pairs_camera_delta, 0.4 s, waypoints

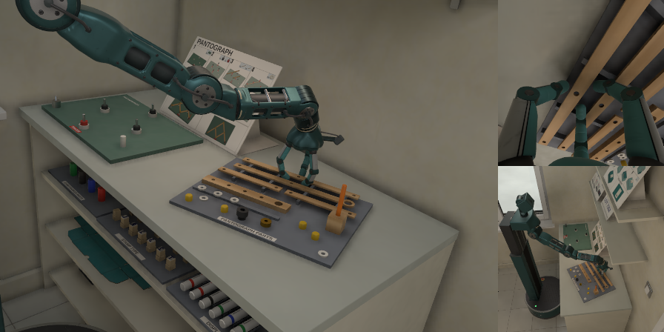R 135 29 1331, -12 90 43, -47 33 -82, 44, tips 0 -31 153, 26 15 152, -26 15 153. Base. Camera 1393, 12 -90 -43

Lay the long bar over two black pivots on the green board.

position x=+0 y=+0 z=+0 grip=-13 thumb thumb_x=+0 thumb_y=+9 thumb_z=+0 index index_x=-5 index_y=-3 index_z=+0 middle middle_x=+6 middle_y=-4 middle_z=+0 | base forward=+0 left=+0 turn_left=+0.0
